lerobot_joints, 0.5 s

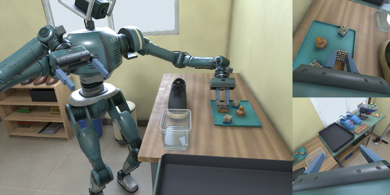R joints 74 66 -43 130 -118 81 47, 483 -246 313, 83 15 -53, 18 -98 0, 110. L joints 38 54 -27 80 -92 69 -45, 566 350 45, 44 -50 -75, -76 -65 -1, 29. Torso joints 323. Base. Camera 1065 -482 517, -72 55 -42, 63 77 -7
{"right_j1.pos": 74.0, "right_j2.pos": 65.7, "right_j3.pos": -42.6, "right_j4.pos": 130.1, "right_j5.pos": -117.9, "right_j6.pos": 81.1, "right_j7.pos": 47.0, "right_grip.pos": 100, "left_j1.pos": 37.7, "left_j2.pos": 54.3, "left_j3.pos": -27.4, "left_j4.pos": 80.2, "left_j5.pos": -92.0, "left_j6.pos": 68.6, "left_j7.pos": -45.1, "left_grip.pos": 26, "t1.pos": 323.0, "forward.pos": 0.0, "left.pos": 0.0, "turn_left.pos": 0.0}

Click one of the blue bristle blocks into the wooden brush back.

{"right_j1.pos": 74.2, "right_j2.pos": 65.6, "right_j3.pos": -42.6, "right_j4.pos": 130.0, "right_j5.pos": -117.7, "right_j6.pos": 81.2, "right_j7.pos": 47.0, "right_grip.pos": 100, "left_j1.pos": 39.8, "left_j2.pos": 55.0, "left_j3.pos": -28.1, "left_j4.pos": 81.4, "left_j5.pos": -92.7, "left_j6.pos": 71.1, "left_j7.pos": -42.7, "left_grip.pos": 0, "t1.pos": 323.0, "forward.pos": 0.1, "left.pos": 0.1, "turn_left.pos": 0.0}
